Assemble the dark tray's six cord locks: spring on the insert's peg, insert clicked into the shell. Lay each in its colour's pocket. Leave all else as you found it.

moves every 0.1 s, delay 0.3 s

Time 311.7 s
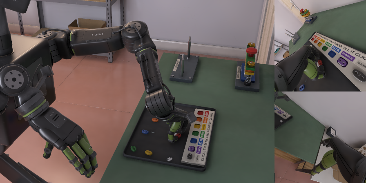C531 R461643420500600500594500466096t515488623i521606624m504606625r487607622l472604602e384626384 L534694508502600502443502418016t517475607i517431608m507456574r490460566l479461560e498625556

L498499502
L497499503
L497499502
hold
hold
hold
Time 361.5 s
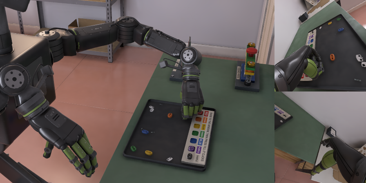C531 R461643421500600500594500466096t515488623i521606624m504606625r487607622l472604602e384626384 L542694537491599496495504600000t518461607i519448608m507456569r490459560l479459555e489638607

hold
L501499500500502500500t501494497i500504498m500500499
L502499500500505500500m500500497r500499498l500500498
L502499500500506500500t501493496i501504498r500499497
L502499500500506500500m500500497l500499498
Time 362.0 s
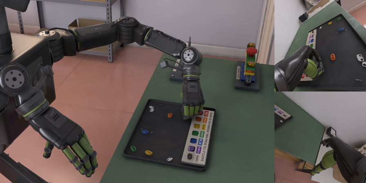C531 R461643421500600500594500466096t515488623i521606624m504606625r487607622l472604602e384626384 L542694537491599496496504600000t518461607i519448608m507456568r490459560l479459555e489639606

L502499500500505500500m500499497r500499498l500499498
L503499500500505499500
L503499500500506499500
L502499499500506500500
L502499500501506500500
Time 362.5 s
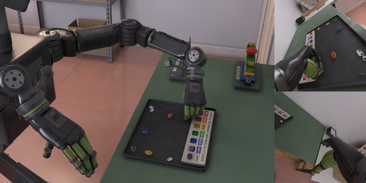C531 R461643421500600500594500466096t515488623i521606624m504606625r487607622l472604602e384626384 L544694537491600496506504600000t518461607i520447608m507456564r490458557l478458552e491639602

L502499500501505500500
L502499500500503500500
L502499499t501494497i500505497r500499499
hold
hold
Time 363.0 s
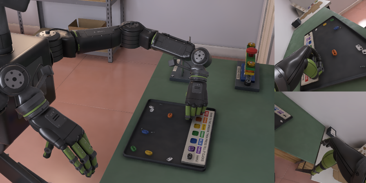C531 R461643421500600500594500466096t515488623i521606624m504606625r487607622l472604602e384626384 L545694536491600498516504599000t518461607i520447608m507455563r490457557l478458551e494640597

hold
hold
L499498501
L498498501
L496499501
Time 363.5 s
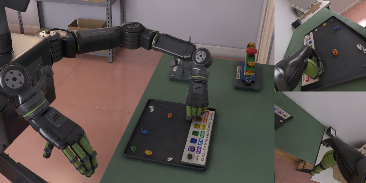C531 R461643421500600500594500466096t515488623i521606624m504606625r487607622l472604602e384626384 L546694536491600498516504599000t518461607i519447608m507455563r490457556l478458551e494640597

L495499502
L495499502t501496498i501504498
L495498501t500497498i500503498m500500502r500501502l501501501
L495499501m500500503l501501502
L496499501m500501503r500501503l501501503
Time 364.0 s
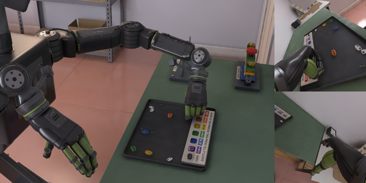C531 R461643421500600500594500466096t515488623i521606624m504606625r487607622l472604602e384626384 L544694537491600498516504599000t518461607i519447609m507455563r490457556l478458551e493640599

Lm500501503r500501502
hold
hold
hold
hold
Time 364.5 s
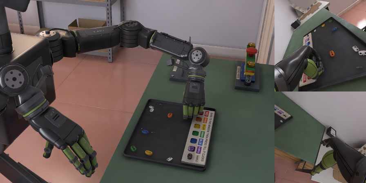C531 R461643421500600500594500466096t515488623i521606624m504606625r487607622l472604602e384626384 L543694537491600498516504599000t518461607i519447608m507457567r490458560l479460554e492640600

hold
L499498500
hold
L499499500
hold
